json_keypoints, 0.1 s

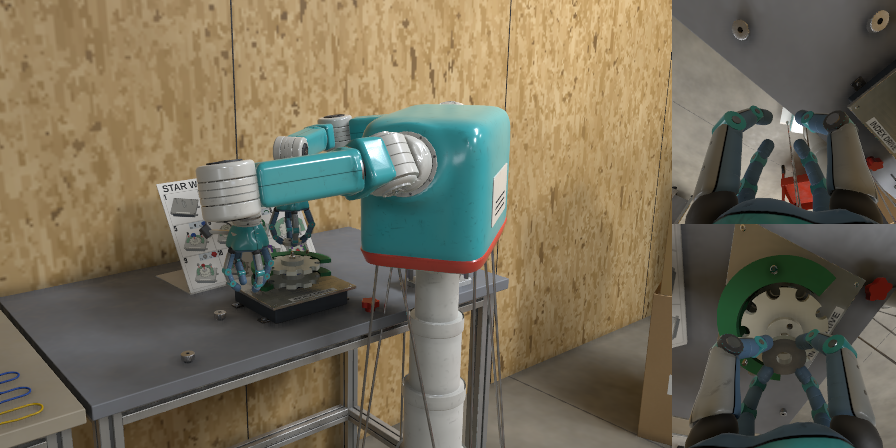R 359 -7 1016, 1 -1 -100, -57 82 -1, 38, tips 0 -25 122, 25 0 122, 0 27 122, -26 0 122. L 332 271 1000, -1 0 -100, 82 -57 0, 38, tips 0 25 123, 26 0 123, 0 -26 123, -25 0 123. Base. Camera -331 1521 1494, 34 -90 -25, -94 -35 0
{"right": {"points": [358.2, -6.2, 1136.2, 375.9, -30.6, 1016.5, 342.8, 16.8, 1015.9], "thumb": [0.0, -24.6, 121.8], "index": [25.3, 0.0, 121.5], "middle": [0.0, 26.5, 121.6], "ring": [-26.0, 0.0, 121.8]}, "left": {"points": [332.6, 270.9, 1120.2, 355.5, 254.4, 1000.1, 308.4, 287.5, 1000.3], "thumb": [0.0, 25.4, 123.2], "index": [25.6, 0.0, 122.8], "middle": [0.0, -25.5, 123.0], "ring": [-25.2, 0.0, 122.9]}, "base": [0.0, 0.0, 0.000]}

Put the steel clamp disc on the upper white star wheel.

{"right": {"points": [358.1, -6.4, 1130.8, 371.7, -24.4, 1011.0, 346.9, 11.2, 1010.7], "thumb": [0.0, 2.9, 105.5], "index": [-11.5, 0.0, 96.4], "middle": [0.0, -11.8, 96.2], "ring": [11.9, 0.0, 95.7]}, "left": {"points": [332.5, 270.4, 1120.4, 355.5, 254.0, 1000.3, 308.3, 287.1, 1000.6], "thumb": [0.0, 25.6, 123.2], "middle": [0.0, -26.0, 123.0], "ring": [-25.6, 0.0, 123.0]}}
